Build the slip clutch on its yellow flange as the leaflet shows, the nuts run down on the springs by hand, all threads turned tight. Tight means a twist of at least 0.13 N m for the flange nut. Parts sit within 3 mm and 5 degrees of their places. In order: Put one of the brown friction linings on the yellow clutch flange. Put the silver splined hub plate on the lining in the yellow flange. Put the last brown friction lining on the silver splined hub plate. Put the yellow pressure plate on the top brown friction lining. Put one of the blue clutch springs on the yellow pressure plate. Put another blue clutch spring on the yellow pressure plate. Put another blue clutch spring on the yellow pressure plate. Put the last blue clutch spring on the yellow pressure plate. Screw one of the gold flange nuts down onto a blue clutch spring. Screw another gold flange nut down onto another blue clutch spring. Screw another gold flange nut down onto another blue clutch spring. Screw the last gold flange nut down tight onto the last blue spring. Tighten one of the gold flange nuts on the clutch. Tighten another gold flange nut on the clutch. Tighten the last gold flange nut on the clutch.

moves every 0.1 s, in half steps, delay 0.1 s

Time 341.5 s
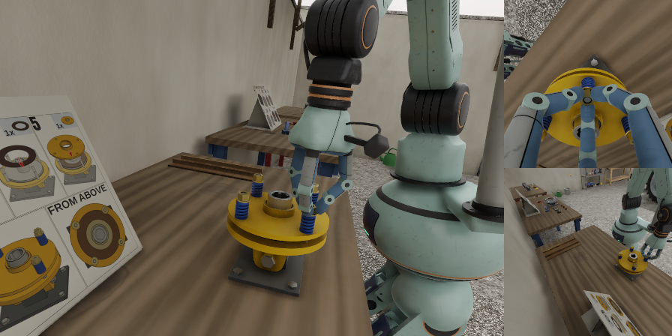C517 R527545356500600500400500495010t500486646i511506645m489506646e570424406

R500494500500504500500t501533476i463483468m532472465
hold
R500496500500504500500
hold
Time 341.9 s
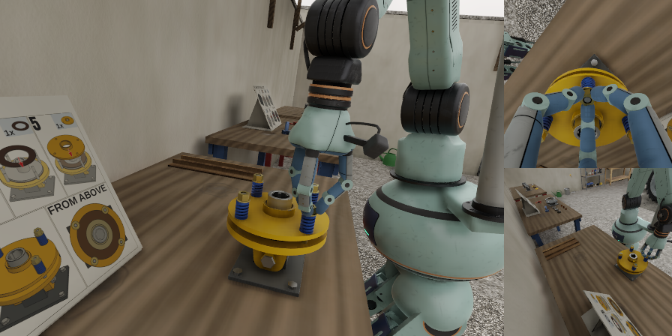C517 R527545356500600500400500496010t500486646i511506645m489506646e570424406

R500494500500504500500
hold
R500496500500504500500
R500494500500506500500
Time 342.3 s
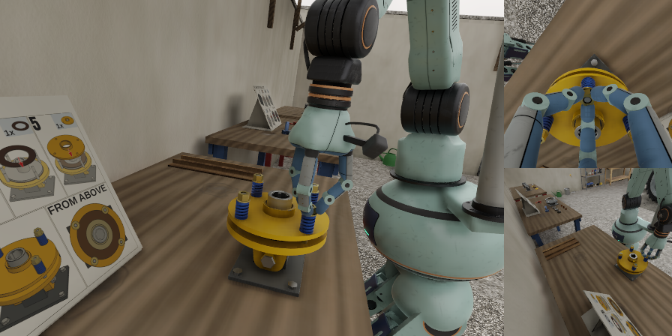C517 R527545356500600500400500498010t500486646i511506645m489506646e570424406

hold
R500496500500504500500
hold
R500494500500504500500
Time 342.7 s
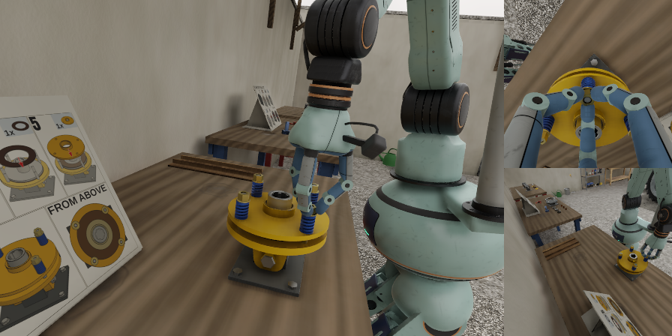C517 R527545356500600500400500500010t500486646i511506645m489506646e570424406

hold
R500496500498504500500
R500494500498506500500
hold
